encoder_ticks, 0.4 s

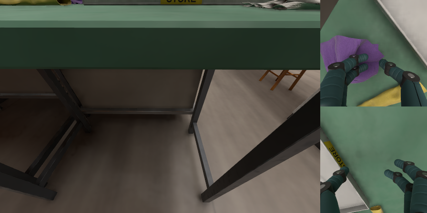R joints 137 52 -84 106 110 -82 -80, 456 -16 66, 4 8 -100, -95 30 -1, 84, tips 0 -61 146, 12 50 147, -12 30 147. L joints 121 59 -77 65 -90 94 -104, 667 263 43, 10 10 -99, -71 -69 -14, 22, tips 0 20 146, 12 -19 146, -12 -19 146. Torso joints 343. Base. Head 0 43. Camera 173 0 9, 73 0 -68, 0 -100 0
3607,2644,1091,3260,3296,1121,1138,84,0,-61,146,12,50,147,-12,30,147,3427,2720,1171,2785,1027,3119,869,22,0,20,146,12,-19,146,-12,-19,146,343,0,0,2048,2047,2536

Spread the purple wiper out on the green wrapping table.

3608,2644,1091,3260,3296,1121,1138,84,0,-61,146,12,50,147,-12,31,147,3411,2702,1182,2739,1048,3111,761,22,0,20,146,12,-19,146,-12,-19,146,343,0,0,2048,2047,2536
